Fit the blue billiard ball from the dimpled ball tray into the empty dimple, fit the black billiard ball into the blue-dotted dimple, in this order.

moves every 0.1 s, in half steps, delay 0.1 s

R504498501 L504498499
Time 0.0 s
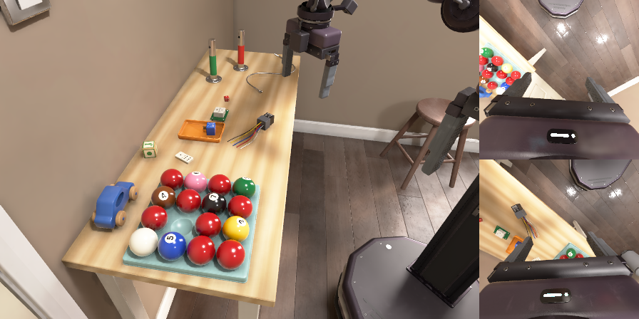C541 R540582406500600500556500417110e582506466 L566558298500600500556500417110e640488287

R502498498
R497500495498500502500 L504500501
R489502490493500505500
R481502483488498508500
R470502475484498511500
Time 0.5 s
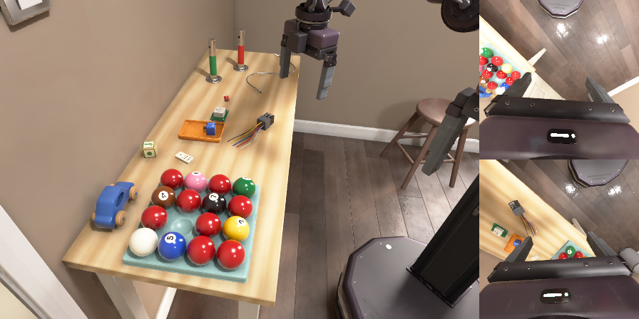C541 R536583403496600494557497418110e582508467 L566558298500600500556500417110e640489287

R461504469482500513500
R452502461477500516500e486546512
R445500454472500520500e486558514
R436498449470504521500e484564511
R430494446468506523500
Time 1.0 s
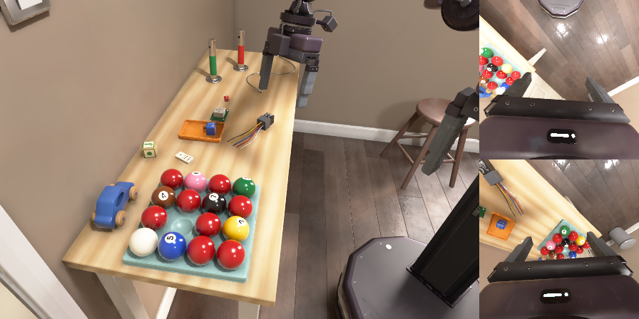C541 R520583391479593470557486419110e579521471 L566558298500600500556500417110e640489287

R422488442465508527500
R417484441463512528500e484582501 L504498499
R414480443461516526500e481590493
R412476443461520526500e482594487
R412476447461526524500e480592476
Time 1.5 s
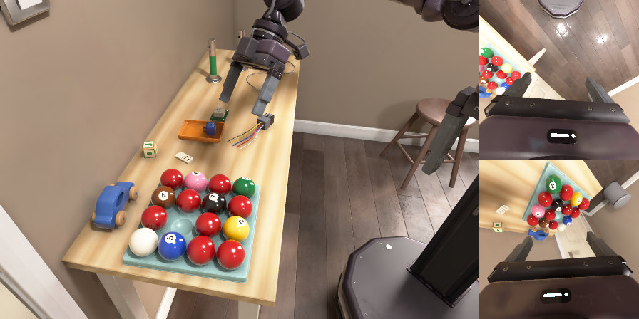C541 R496579375453570446550470419110e574544470 L566558298500600500556500417110e640488287

R415476449462528520500e479596466
R419478450462530518500e479596454
R423482453465534514500e481592446
R430490456466536508500e482588436
R441496456469536503500e484582428
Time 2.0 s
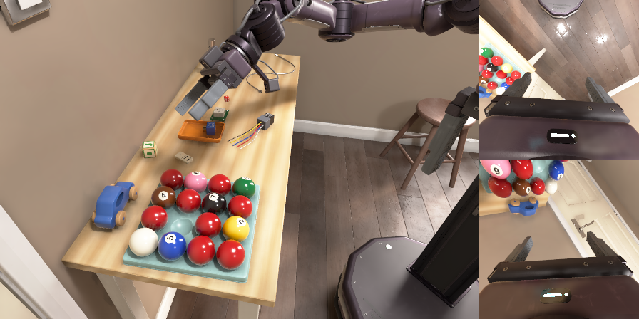C541 R476575363431546444532450419110e569568457 L566558298500600500556500417110e640488287

R451504453472536499500e485574420
R462510451475536494500e488566415
R474516447477534490500e491558411
R487520443480530486500e493548410
R498524439483526483500e495540408
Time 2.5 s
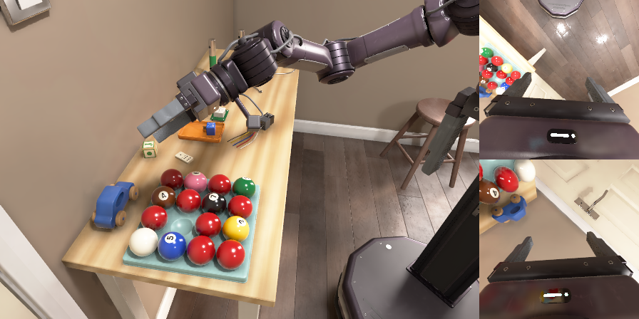C541 R465580349419541459502431427110e566585434 L566558298500600500556500417110e640488287

R509524435485524481500e499530411
R519524434487520480500e500522415
R527522436491516478500e501516419
R533520437493514479500e502510425
R535516439495512481500e503504434
